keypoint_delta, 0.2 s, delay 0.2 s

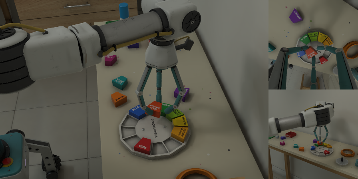R 30 662 686, -4 100 -8, -1 -8 -100, 38, tips 0 -27 199, 19 11 198, -22 15 200. Camera 1513, -4 65 76, 100 6 0

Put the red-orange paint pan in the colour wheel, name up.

R498515422489499455539496501t500504499i500500501m503494498
